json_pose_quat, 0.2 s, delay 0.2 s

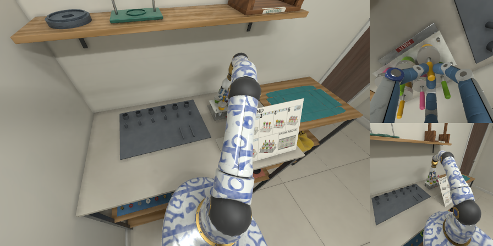R 643 -266 160, 13 4 -99, 86 50 14, 11, tips 0 -14 146, 10 5 146, -13 7 146. Base. Head -14 50. Camera 15 133 763, 62 -15 -77, -23 -97 0
{"arm": {"position": [0.643, -0.266, 0.160], "rotation": [0.047, 0.499, 0.864, 0.052], "gripper": 0.011, "thumb": [0.000, -0.014, 0.146], "index": [0.010, 0.005, 0.146], "middle": [-0.013, 0.007, 0.146]}, "base": [0.000, 0.000, 0.000], "head": [-0.237, 0.878]}

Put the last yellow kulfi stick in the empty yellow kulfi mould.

{"arm": {"position": [0.643, -0.266, 0.167], "gripper": 0.020, "thumb": [0.000, -0.019, 0.146], "index": [0.017, 0.010, 0.146], "middle": [-0.018, 0.010, 0.146]}}
